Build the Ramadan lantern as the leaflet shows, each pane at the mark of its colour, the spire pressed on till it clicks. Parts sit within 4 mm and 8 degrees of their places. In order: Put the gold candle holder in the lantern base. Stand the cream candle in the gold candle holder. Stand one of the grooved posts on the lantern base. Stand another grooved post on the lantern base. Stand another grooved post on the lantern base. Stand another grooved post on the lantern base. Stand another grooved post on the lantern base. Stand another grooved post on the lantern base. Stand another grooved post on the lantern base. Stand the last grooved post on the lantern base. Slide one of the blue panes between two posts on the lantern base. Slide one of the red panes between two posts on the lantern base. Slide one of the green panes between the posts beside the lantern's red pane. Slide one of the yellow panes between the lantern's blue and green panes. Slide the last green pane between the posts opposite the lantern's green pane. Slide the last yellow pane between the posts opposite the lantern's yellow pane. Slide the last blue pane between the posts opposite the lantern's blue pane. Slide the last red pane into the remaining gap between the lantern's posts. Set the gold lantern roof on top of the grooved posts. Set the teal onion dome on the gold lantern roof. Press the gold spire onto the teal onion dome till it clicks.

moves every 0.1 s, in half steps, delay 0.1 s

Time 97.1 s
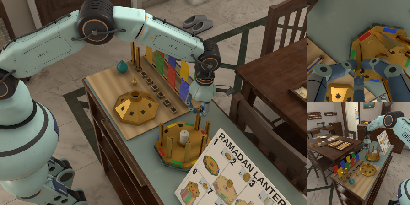C548 R541726448499600500435499424010t500488646i511507646m488507646e460631448

hold
Rm514495493
Rt500503499i493498497m507498497
Rt500499500i501500500m499500500
Rt500497500i502501500m498501500
Rt500496500i504502500m496502500
Rt500494500i505503500m496503500
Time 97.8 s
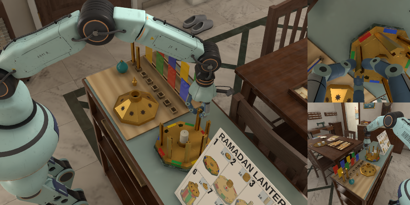C548 R541726448500600500435499424014t500486646i513508647m486508647e460631447

Rm496503500
Rm498501500
hold
hold
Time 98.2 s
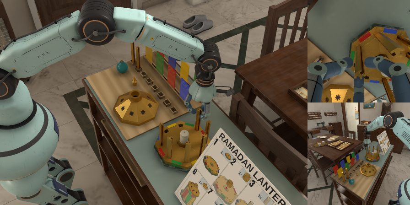C548 R541726448500600500435499424024t500480646i517510647m483510646e460631447

R500482500
R499462503t500496500i503501500m497502500
R489452514500496500500
R479454530500490500500t500497500
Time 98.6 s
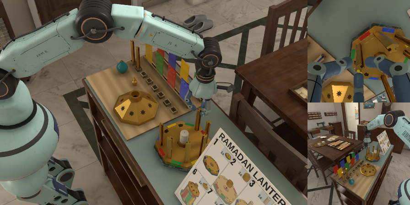C548 R540721449500600500435500424027t500478646i519511647m482511646e459629448

R464460558500472500500i501501500
R451472580500454500500
R449482581501440502500
R453488572501434502500
